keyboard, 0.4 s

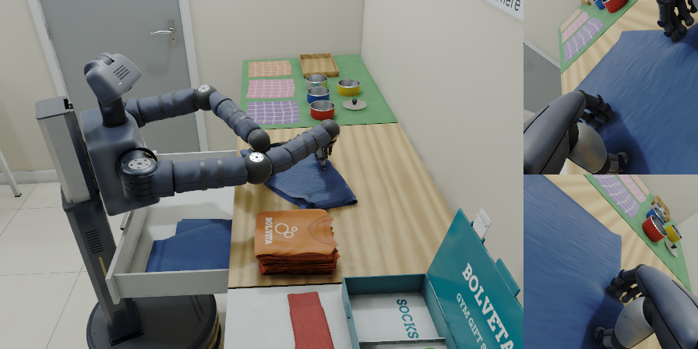R 175 906 1433, 7 100 3, -9 -2 100, 55, tips 14 11 124, 21 82 125, 4 81 125, -13 80 122, -27 82 110. L -22 905 1385, 1 100 2, -8 2 -100, 56, tips 15 -11 124, 21 -83 125, 4 -83 125, -13 -80 122, -28 -81 109. Base. Camera 1052, -3 55 83, 100 5 0

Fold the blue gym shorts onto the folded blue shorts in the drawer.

R> r1 x37 thumb 1 25 -4 index 0 -14 -1 middle 0 -7 -1 ring 0 -3 0 little 0 -2 0 L> x40 thumb 1 -20 -4 index -1 13 -1 middle 0 8 -1 ring 0 5 0 little 0 4 0
